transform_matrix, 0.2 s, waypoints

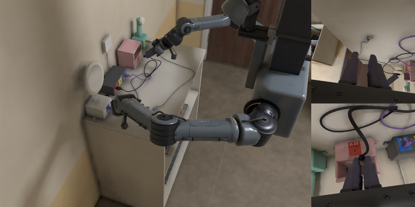R 684 -325 102, 72 5 -69, -6 100 0, 10. L 557 66 106, -23 -71 -67, 95 -31 0, 22. Base. Camera 103 1122 1345, 24 -65 -73, -94 -34 -1
right matrix: -0.690 -0.063 0.721 0.684 -0.041 0.998 0.047 -0.325 -0.723 0.003 -0.691 0.102; gripper: 0.010
left matrix: 0.204 0.951 -0.233 0.557 0.637 -0.309 -0.707 0.066 -0.744 -0.004 -0.668 0.106; gripper: 0.022
base: 0.000 0.000 0.000

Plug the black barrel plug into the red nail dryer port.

right matrix: -0.685 -0.002 0.729 0.690 -0.001 1.000 0.001 -0.331 -0.729 0.000 -0.685 0.103; gripper: 0.000
left matrix: 0.204 0.951 -0.233 0.557 0.636 -0.309 -0.707 0.066 -0.744 -0.004 -0.668 0.106
